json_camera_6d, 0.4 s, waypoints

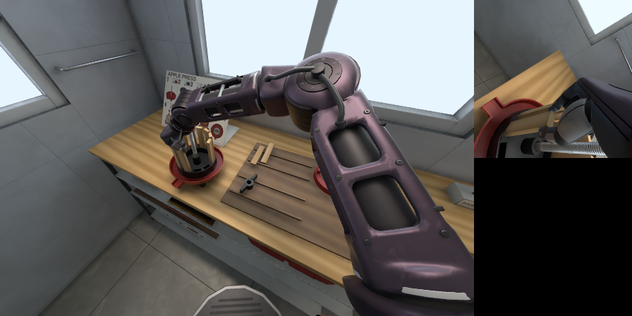R -192 -30 524, 7 55 83, -94 -25 24, 12, tips 12 21 105, 12 55 105, 5 37 53, -9 36 47, -18 35 43. Base. Camera 525, 0 -71 -70
{"arm": {"position": [-0.192, -0.030, 0.524], "rotation": [-0.337, 0.799, -0.499, -0.939, -0.246, 0.240], "gripper": 0.012, "thumb": [0.012, 0.021, 0.105], "index": [0.012, 0.055, 0.105], "middle": [0.005, 0.037, 0.053], "ring": [-0.009, 0.036, 0.047], "little": [-0.018, 0.035, 0.043]}, "base": [0.000, 0.000, 0.000]}

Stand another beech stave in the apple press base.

{"arm": {"position": [-0.206, -0.034, 0.528], "rotation": [-0.521, 0.736, -0.432, -0.848, -0.385, 0.365], "gripper": 0.000, "thumb": [0.016, 0.032, 0.102], "index": [0.014, 0.047, 0.103], "middle": [0.005, 0.037, 0.053], "ring": [-0.009, 0.036, 0.047], "little": [-0.018, 0.035, 0.043]}, "base": [0.000, 0.000, 0.000]}
